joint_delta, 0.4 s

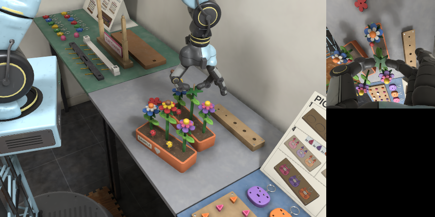R joints -19 27 -14 119 14 36 -4, 605 79 181, -2 3 -100, 100 -3 -2, 24, tips 0 -25 158, 30 100 174, 0 22 160, -30 100 174. Torso joints 497. Camera 276 -736 794, 21 75 -63, 97 -25 2

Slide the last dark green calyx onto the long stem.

R499498499500499502501507t500496500i500510494m500504500r500510494
